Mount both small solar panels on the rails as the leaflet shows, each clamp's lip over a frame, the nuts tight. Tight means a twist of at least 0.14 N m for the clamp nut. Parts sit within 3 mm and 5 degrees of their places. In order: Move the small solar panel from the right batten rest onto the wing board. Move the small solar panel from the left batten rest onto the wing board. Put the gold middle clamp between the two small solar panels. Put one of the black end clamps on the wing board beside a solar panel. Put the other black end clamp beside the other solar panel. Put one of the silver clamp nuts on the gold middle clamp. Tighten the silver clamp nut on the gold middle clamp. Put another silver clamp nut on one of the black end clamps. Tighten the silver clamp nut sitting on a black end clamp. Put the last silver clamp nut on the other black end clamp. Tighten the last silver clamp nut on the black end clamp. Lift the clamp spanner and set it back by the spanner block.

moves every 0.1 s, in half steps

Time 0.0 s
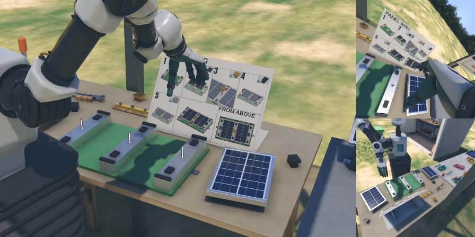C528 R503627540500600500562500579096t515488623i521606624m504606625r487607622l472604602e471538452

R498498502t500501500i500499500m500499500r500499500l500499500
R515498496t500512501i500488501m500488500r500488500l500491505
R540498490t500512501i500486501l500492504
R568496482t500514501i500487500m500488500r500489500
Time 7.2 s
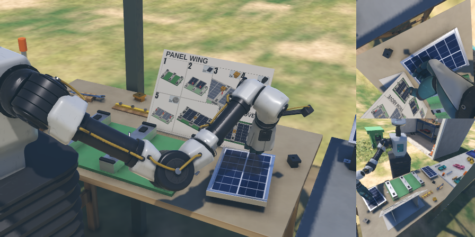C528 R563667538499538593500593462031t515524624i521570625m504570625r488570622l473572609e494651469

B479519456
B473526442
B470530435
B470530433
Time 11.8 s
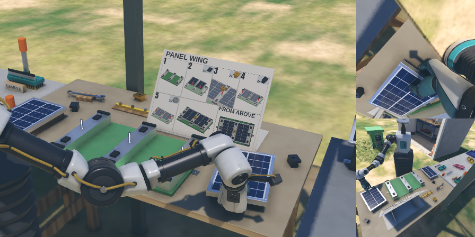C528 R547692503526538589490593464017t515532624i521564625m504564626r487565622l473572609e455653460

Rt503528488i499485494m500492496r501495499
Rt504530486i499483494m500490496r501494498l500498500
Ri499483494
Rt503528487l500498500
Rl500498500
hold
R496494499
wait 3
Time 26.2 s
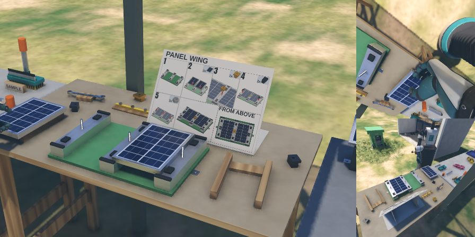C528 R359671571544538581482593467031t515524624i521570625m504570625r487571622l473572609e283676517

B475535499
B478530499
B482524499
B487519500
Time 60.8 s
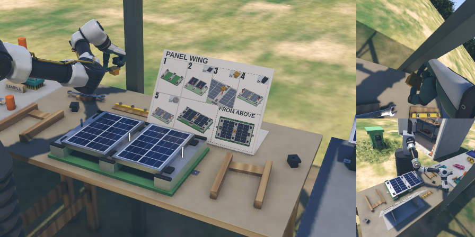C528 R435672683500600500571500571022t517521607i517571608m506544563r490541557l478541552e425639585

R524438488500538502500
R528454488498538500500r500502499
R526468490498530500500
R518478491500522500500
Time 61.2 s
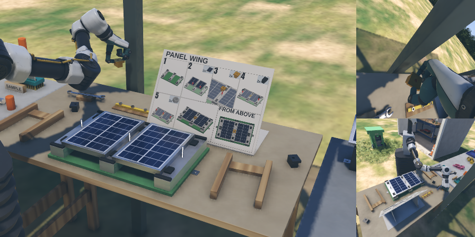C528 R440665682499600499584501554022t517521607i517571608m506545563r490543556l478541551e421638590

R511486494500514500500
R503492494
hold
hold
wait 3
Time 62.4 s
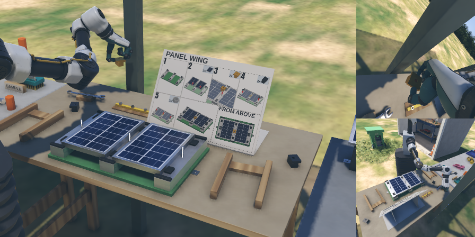C528 R441663682499600499587501549022t517521607i517571608m506545563r490543556l478541551e419638591

B503508490
B507517478
R495492495 B511526465
B514534455
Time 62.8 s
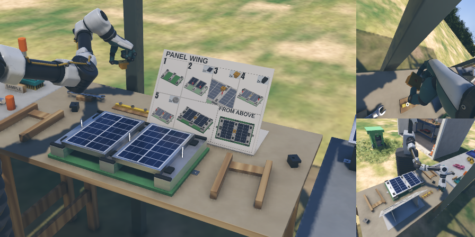C528 R446663672499600499591501542022t517521607i517571608m506545563r490543556l478541551e418638585

B518543444
B521549435
B524554427
B526557423
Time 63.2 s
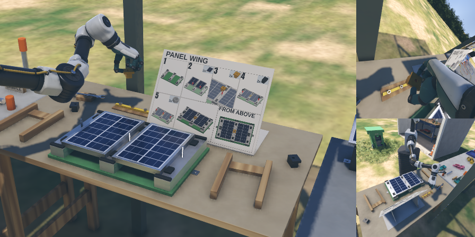C528 R455663645499600500597501525022t517521607i517571608m506545563r490543556l478541551e411638566

B528561418
B529561417
B528561418
B528560419
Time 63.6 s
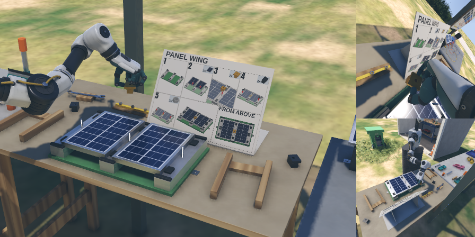C528 R458663615499600500600501504022t517521607i517571608m506545563r490543556l478541551e397638545

B525556425
B524553429
B520547437
B518541445
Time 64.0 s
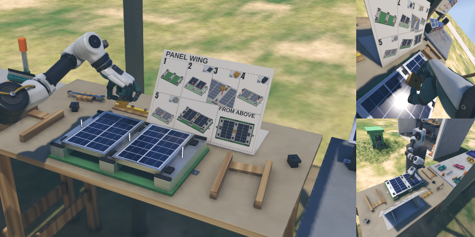C528 R455663583499600500598501482022t517521607i517571608m506545563r490543556l478541551e381638529

B514532456
B510524468
B506515480
hold
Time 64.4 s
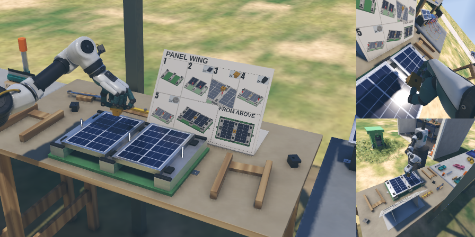C528 R452663571499600500597501474022t517521607i517571608m506545563r490543556l478541551e373638523

hold
hold
hold
hold
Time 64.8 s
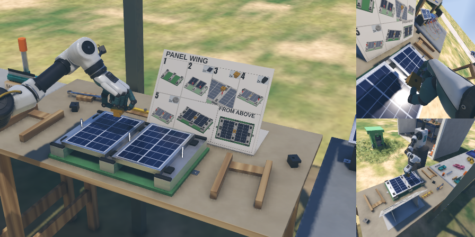C528 R453664571499600500597501474022t517521607i517571608m506545563r490543556l478541551e373638522

hold
hold
hold
R501498496500502500500
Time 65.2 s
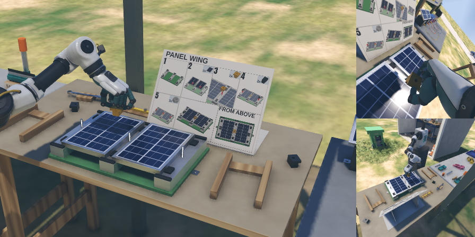C528 R452663571499600500597501474022t517521607i517571608m506545563r490543556l478541551e373638522

R512506490500508498500
R523518483500518498500
R534532475501524496500
R536540475501526496500
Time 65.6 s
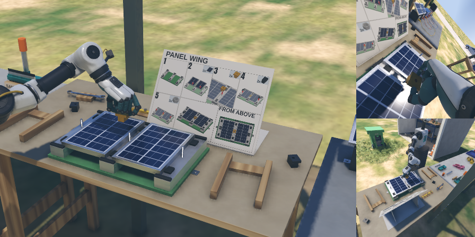C528 R458668568500600501593500462022t517521607i517571608m506545563r490543556l478541551e371638528

R525546482501518496500
R509544491500510498500
R499528496
hold
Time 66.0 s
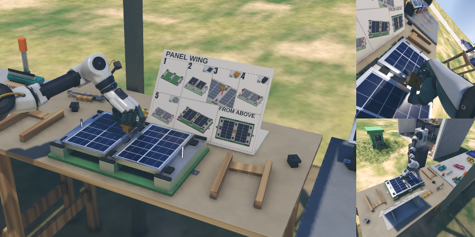C528 R461676567501600501590499456022t517521607i517571608m506545563r490543556l478541551e369639533

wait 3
R496496497
hold
R497496495
R499498496498498500500
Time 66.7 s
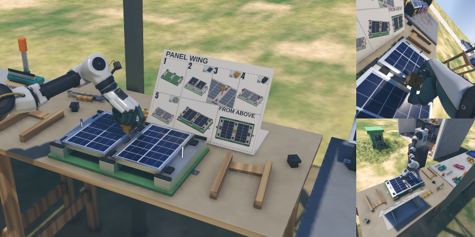C528 R461676567501600501590499456022t517521607i517571608m506545563r490543556l478541551e369639533

R499502496
R496506497
R494506497
R494506497
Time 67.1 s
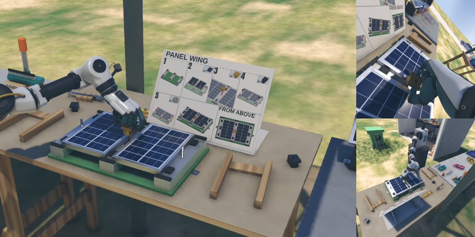C528 R461678567501600500590499457022t517521607i517571608m506545563r490543556l478541551e369640534

R496506497
R496508497
R496508497
R494508497
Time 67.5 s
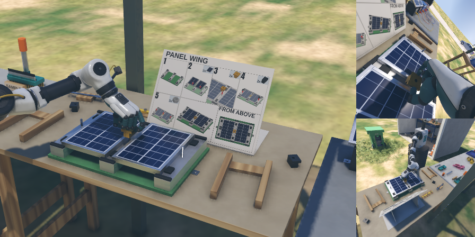C528 R461680567501600500590499457022t517521607i517571608m506545563r490543556l478541551e368640534

R494506497
R494506497
R496508497
R496508497
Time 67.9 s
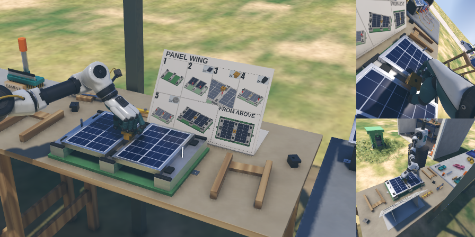C528 R461683567501600500590499457022t517521607i517571608m506545563r490543556l478541551e368641534

R494508497
R494506497
R494508497
R496506497
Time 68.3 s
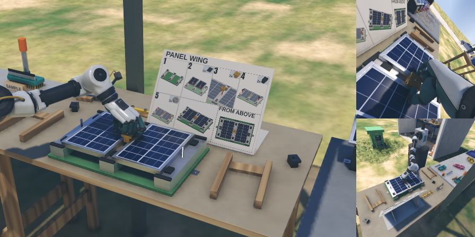C528 R461686567501600500590499457022t517521607i517571608m506545563r490543556l478541551e368642535

R496506497
R496506497
hold
R494498497
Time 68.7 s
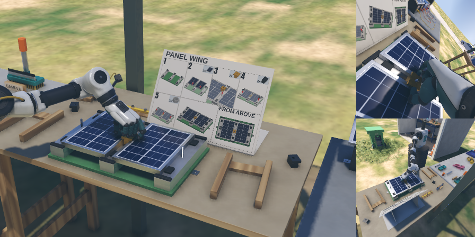C528 R461687567501600500590499457022t516521607i517571608m506545563r490543556l478541551e367642536

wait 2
Rt500506499i501493498
Rt500502499i500497499
Rt500499500i500501500
Rt500497500i500503500
Rt498495501i500505500
Rt498494501i499506500m500499505r500498504l500499502
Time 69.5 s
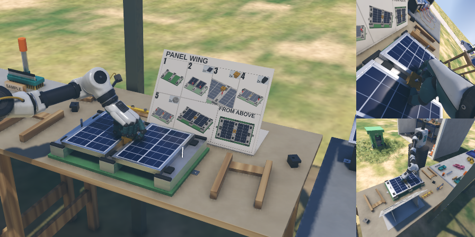C528 R461687567501600500590499457026t516518607i517575608m506545563r490543556l478541551e367642535

Rt499497500i499504500m500498507r500499503l500498505
Rt499499500m500499509r500498507l500499504
R494494497t501500500m500500506r500500504
R494478497t501500500i500499500m500501504r500500504l501500502
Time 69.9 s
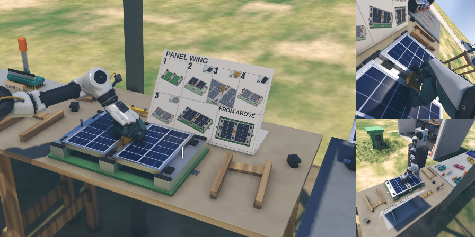C528 R461687567501600500590499457030t515516607i516579608m506543572r490541562l478540556e367642535

R494458497r500500502
R497442495502502498500r500500502l500500502
R494438497m500500501r500500502l500500502
R494440497
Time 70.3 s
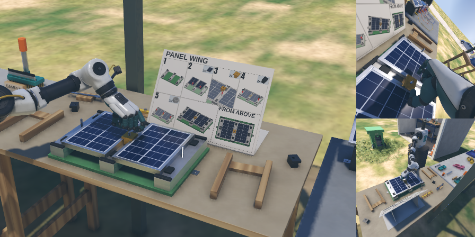C528 R461679567502600501590499456030t516516607i516578608m506544574r490541565l478540558e369640533

R496448497r500499501
R496466497l501500501
hold
Rl500499501
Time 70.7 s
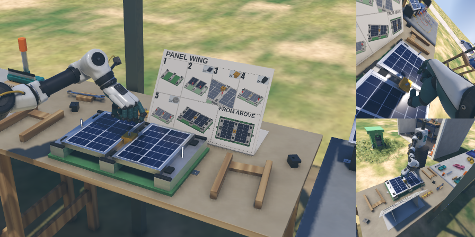C528 R461672567502600501590499456030t516516607i516578608m506544574r490540566l479540559e370638533

hold
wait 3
R495496495
hold
hold
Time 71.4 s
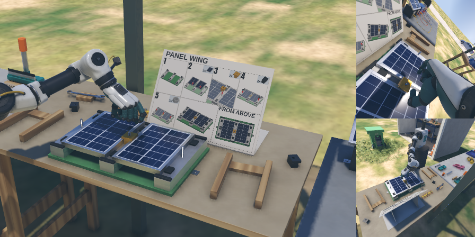C528 R461672566502600500590499456030t516516607i516578608m506544574r490540566l478539560e370638532

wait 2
Rt501499503i499503505
Rt503492512i499512514
Rt500482516i499521515
Rt499477512i501522509
Rt499482504i501513502
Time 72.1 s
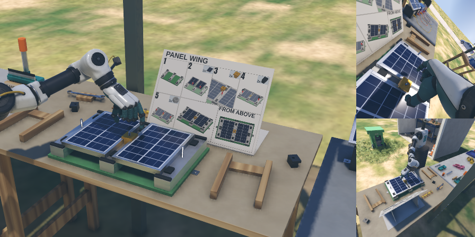C528 R461672566502600501590499456052t517502622i514596623m506544574r490540566l478539560e370638532

Rt499490499i501505499
Rt499496499i500501500
hold
hold
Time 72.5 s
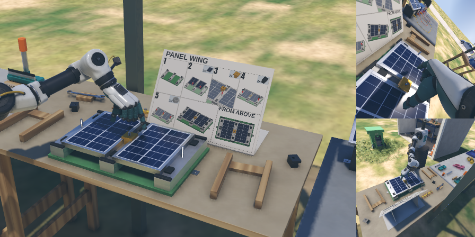C528 R461672566502600501590499456072t515488623i515606624m506544574r490540566l478539560e370638532

hold
R486496514499490504500t500505501i500495501
R475496530499478508500t500511501i500489501
R466496547498468512500t500513501i500487501
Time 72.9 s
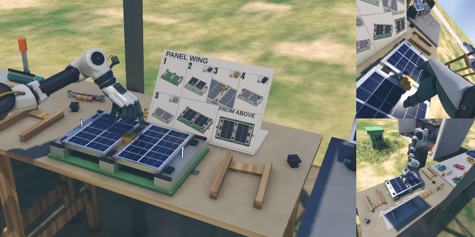C528 R459672569499600500593501463063t515493624i515599625m506544574r490540566l478539560e370639533

R461498553498464514500t500513500i500487500
R458498558499460516500t500512500i500487500
R458498558499460516500t500502500i500497500
R458496558500460514500t500508500i500492500m500500499r500500499l501501499
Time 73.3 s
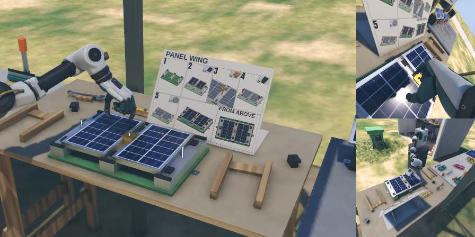C528 R452672580489599497599510487042t515507624i515584625m506544574r490540566l478539560e368639537

R456498560500458512500t500502500i500498500m499500500r500500501l501500500
R457498556500458510500t500508500i500492500m500500499r500500499l500500499
R457498556500458510500t500502500i499500500m500500501r500500501l500500501
R455496556503458509500t500503500i500496500m501500500r500500499l500500499
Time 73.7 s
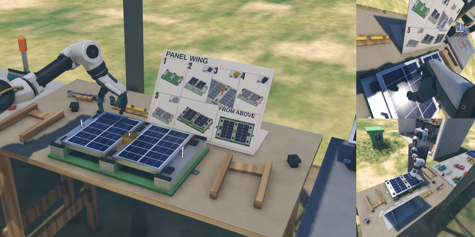C528 R444673592483598493597518515033t515513624i515579625m506544574r490540566l479539559e366639542

R454498558503458509500t500499500i500502500m500500501r500500501l501500500
R455498556503458507500i500502500
R454498558503460507500
R452498557505458505500
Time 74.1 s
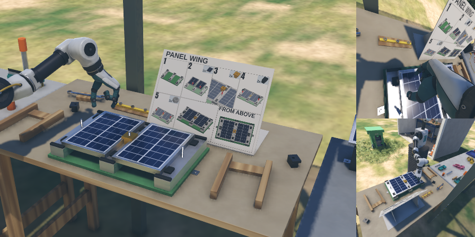C528 R435673603481597489588522542035t515512625i515581625m506544575r490540566l479539559e363639547

R453496555506458503500
R453496553506458501500
R451498555506458501500
R451498555508458501500
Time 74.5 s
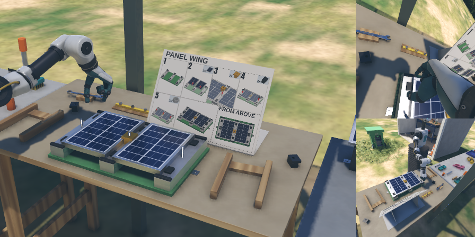C528 R426674615483598487571522567035t515512625i515581625m506544575r490540566l479539559e360640551

R451498553508458499500
R451498555509458497500
R451496553509460497500
R449496555511460498500
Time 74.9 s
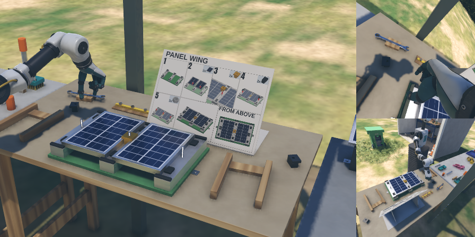C528 R418674625487598487552518583035t515512625i515581625m506544575r490540566l479539559e357640556

R449498553511460496500
R449498553511460494500
R449496553513460492500
R449496551513460492500
